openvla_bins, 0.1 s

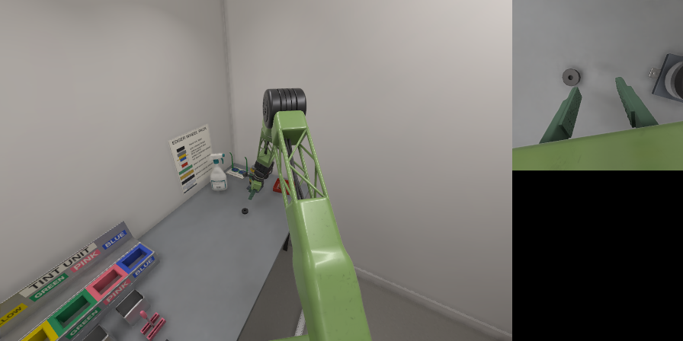R -39 156 1151, -35 78 52, -1 -56 83, 59. Head -7 33. Camera 851, 0 -83 -55

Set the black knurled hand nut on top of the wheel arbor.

125 135 124 129 124 115 145 128 128
